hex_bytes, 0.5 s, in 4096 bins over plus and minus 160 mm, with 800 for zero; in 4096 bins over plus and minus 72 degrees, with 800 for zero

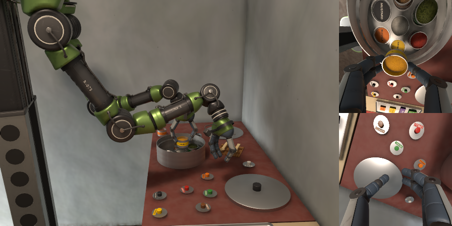R 183 495 1000, 1 100 1, -60 0 80, 27, tips 0 -23 145, 12 22 147, -12 21 147. L 44 515 1228, -8 99 -9, 99 9 7, 46, tips 0 32 145, 12 -31 146, -12 -31 147. Base. Camera 1448, -1 30 95, 100 3 0

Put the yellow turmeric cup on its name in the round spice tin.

800800800800800800C86800800800800800800800800800835813943800800800BFF800800800800800800800800800800800800
